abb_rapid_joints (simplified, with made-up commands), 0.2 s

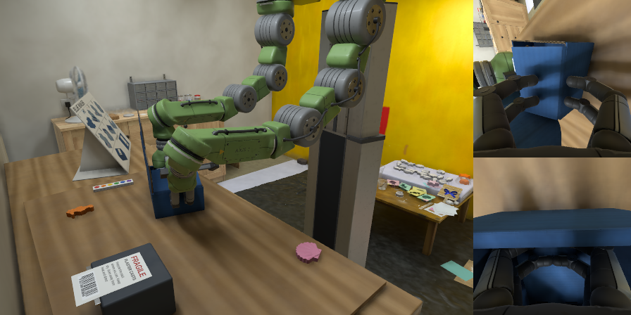R joints -18 7 50 37 38 -115 -119, 549 -47 8, 2 0 -100, -99 10 -2, 0, tips 18 -7 126, 18 7 126, -18 7 126, -18 -6 126. L joints 11 14 36 47 100 -134 -46, 557 100 93, -6 -76 -65, 7 64 -76, 39, tips 18 27 130, 18 -28 131, -18 -28 131, -18 27 131. Torso joints 773. Base. Camera 719 849 442, -39 -86 -34, -91 42 -2
T_ROB_R: MoveAbsJ [-17.9,7.2,50.0,37.2,37.7,-114.5,-118.6], v10, fine, tool0;
T_ROB_R: g_MoveTo 0.0;
T_ROB_R: Set_thumb [18.5,-7.0,126.4];
T_ROB_R: Set_index [18.4,6.9,126.1];
T_ROB_R: Set_middle [-18.4,6.9,126.2];
T_ROB_R: Set_ring [-18.4,-6.1,126.4];
T_ROB_L: MoveAbsJ [10.7,13.9,36.1,47.0,99.6,-134.1,-45.7], v10, fine, tool0;
T_ROB_L: g_MoveTo 38.9;
T_ROB_L: Set_thumb [18.1,27.4,130.5];
T_ROB_L: Set_index [18.4,-27.5,130.9];
T_ROB_L: Set_middle [-18.4,-27.7,130.9];
T_ROB_L: Set_ring [-18.4,27.4,130.5];
Set_torso [773.0];
Set_base [0.0,0.0,0.0];

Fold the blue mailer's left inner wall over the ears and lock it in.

T_ROB_R: MoveAbsJ [-17.9,7.6,48.3,36.5,37.1,-113.1,-119.3], v50, fine, tool0;
T_ROB_R: Set_thumb [18.3,-7.6,128.6];
T_ROB_R: Set_index [18.4,6.4,127.5];
T_ROB_R: Set_middle [-18.4,6.0,127.6];
T_ROB_R: Set_ring [-18.4,-5.1,127.7];
T_ROB_L: MoveAbsJ [7.4,6.7,39.1,58.3,87.0,-128.3,-45.2], v300, fine, tool0;
T_ROB_L: g_MoveTo 38.5;
T_ROB_L: Set_thumb [18.0,27.4,130.5];
T_ROB_L: Set_index [18.4,-28.0,130.9];
T_ROB_L: Set_middle [-18.4,-27.8,130.9];
T_ROB_L: Set_ring [-18.4,28.0,130.8];
Set_torso [772.0];
